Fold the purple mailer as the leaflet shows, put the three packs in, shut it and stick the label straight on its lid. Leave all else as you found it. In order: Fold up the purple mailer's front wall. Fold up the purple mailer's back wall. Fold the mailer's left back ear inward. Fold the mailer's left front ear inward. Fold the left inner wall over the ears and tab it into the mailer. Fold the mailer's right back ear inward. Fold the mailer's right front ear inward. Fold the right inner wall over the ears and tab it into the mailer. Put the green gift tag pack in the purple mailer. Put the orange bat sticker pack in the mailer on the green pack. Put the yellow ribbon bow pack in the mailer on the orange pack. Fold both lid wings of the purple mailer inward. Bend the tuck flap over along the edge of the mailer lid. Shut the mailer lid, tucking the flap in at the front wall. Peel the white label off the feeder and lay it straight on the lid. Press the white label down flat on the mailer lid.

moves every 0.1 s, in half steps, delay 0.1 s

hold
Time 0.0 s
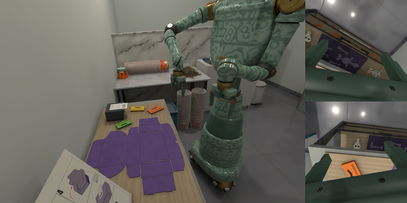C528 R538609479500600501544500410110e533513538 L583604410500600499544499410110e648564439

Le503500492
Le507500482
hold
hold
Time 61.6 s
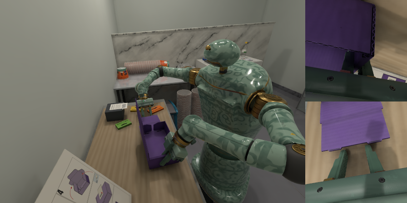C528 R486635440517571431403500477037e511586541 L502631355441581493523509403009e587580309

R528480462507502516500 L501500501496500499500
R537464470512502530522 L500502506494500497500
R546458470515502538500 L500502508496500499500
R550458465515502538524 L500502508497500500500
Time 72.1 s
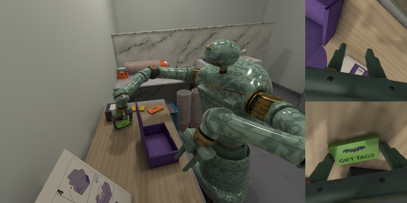C528 R446637434486597520417500444092e497568480 L520613338450586500543525413041e610576303

R501498501500500500497
hold
R500498500500500500497
hold
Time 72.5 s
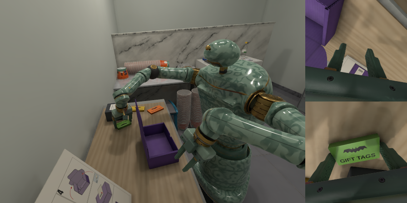C528 R446636434486597520417500443089e497568480 L520613338450586500543525413041e610576303

R503498500
R503490500
R500478500
R503456497
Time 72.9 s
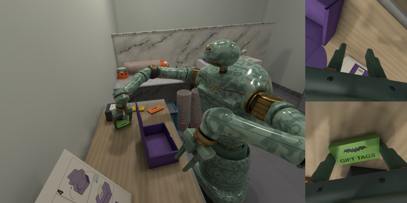C528 R446635434486597520417500444089e497567479 L520613338450586500543525413041e610576303

R507442493
R506456494
R503482497
R501498501
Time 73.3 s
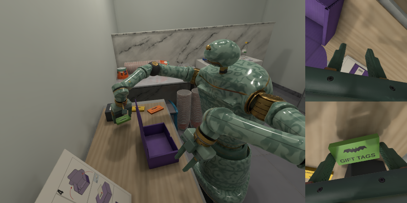C528 R447627433486597520418500443089e499563479 L520613338450586500543525413041e610576303

hold
R501490501500498500500
R501448507500488500500
R500404514500480500500
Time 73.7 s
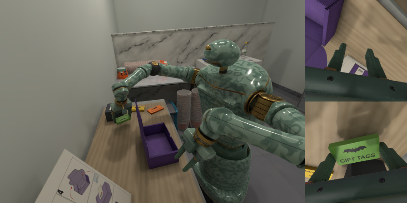C528 R447623434486597520420500441089e499560480 L520614338450586500543525413041e610576303

R504384518500476500500
R512388516500474500500
R538410511500472500500
R565432507500470500500
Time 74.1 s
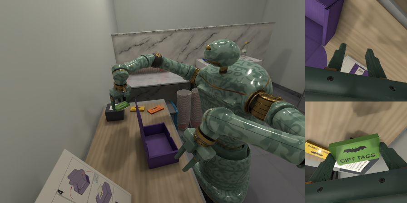C528 R450600437482597516432500426089e504547486 L520614338450586500543525413041e610576303

R593456502501468501500
R612472498501468501500
R620478495501468499500
R619480494500468497500
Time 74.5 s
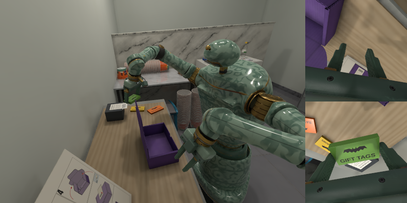C528 R472593436478597512452500412089e509539498 L520613338450586500543525413041e610576303

R606490478500468497500
R588504456501466499500
R561518425501464499500
R543530400500464497500
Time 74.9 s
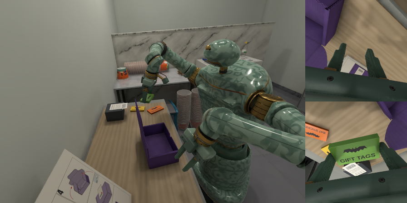C528 R490593427475597507475501403089e511536495 L520613339450586500543525413041e610576303

R533536387500464497500
R530540385499464499500
R529540383497464500500
R527540384497464500500
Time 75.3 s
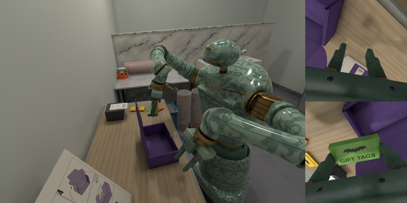C528 R496601403476597501501501400089e510541475 L520613339450586500543525413041e610576303

R522546393500466500500
R513554407500470500500
R501568435497480500500
R494578465497490500500
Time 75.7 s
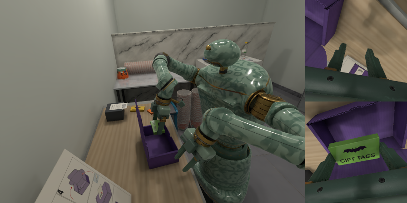C528 R499612384476597496522501403089e511549459 L520613338450586500543525413041e610576303

R492580486
R497574494
R501566499
R501558501
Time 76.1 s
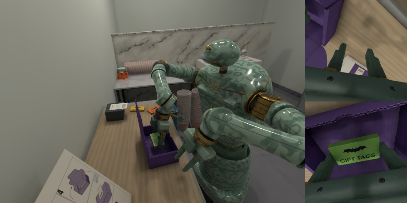C528 R498628382476597495523501403089e509558456 L520613338450586500543525413041e610576303

R500546500
R501536501
R501518501
R501506501500500500515
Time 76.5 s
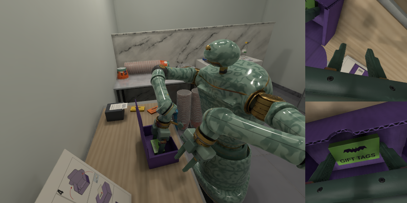C528 R498636382476597495523501403089e507563455 L520613338450586500543525413041e610576303

hold
hold
hold
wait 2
R500462500
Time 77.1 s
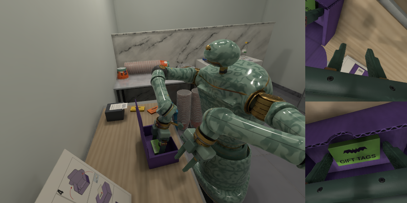C528 R498636382476597495523501403104e507563455 L520613338450586500543525413041e610576303

R501426501
R503402506500498500500
R503402514500496500497
R502422540500492500500
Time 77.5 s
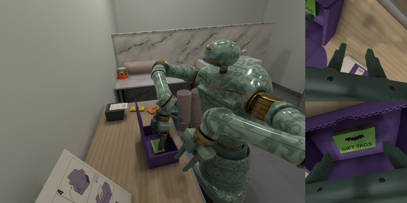C528 R498621383476597494525500403104e510552458 L520613338450586500543525413041e610576303

R503450569500486500500
R503476598500480500500
R502492615500476500495
R504502622501476499500
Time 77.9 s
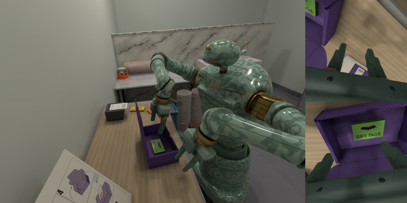C528 R499612399477597491536500407096e506546479 L520613338450586500543525413041e610576303

R505504623501480499500
R505504623503486500500
R504502625503488500500
R504504625501490499500
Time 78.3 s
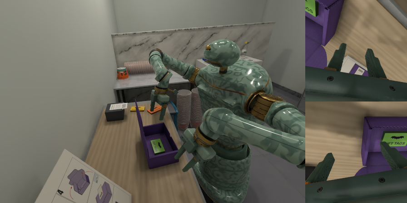C528 R499612424478597488548500412096e505547506 L520613338450586500543525413041e610576303

R505504623501492499497
R505504623503494500500
R504504625503494500500
R502506620501494499500e553562618
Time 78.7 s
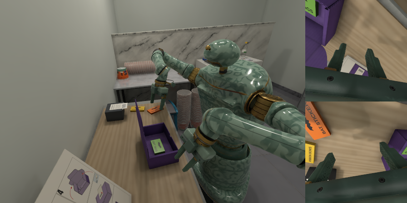C528 R500612450479597487553500415093e513553533 L520613338450586500543525413041e610576303

R501510613501494499500e556578610
R497532589
R495550561503498500500
R495538530
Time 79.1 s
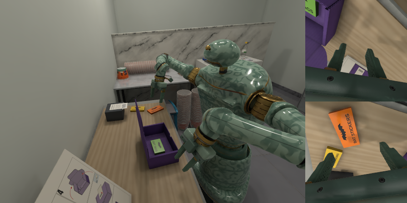C528 R500617471480597486557500418093e523568551 L520613339450586500543525413041e610576303

R498514510
hold
R501500501
R499504501500500500497
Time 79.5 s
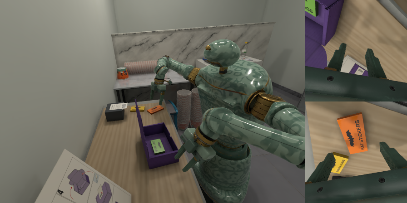C528 R499620473480597487557500418093e524569552 L520613338450586500543525413041e610576303

R497526500
R494550497500500500497
R493560496
R493558496500500500497
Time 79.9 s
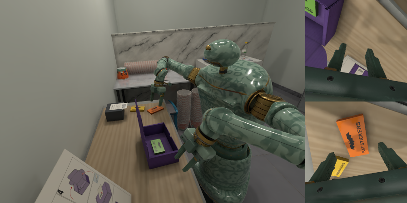C528 R498628473480597487557501418087e523572551 L520613339450586500543525413041e610576303

R494550494
R494540494
R496522496
hold
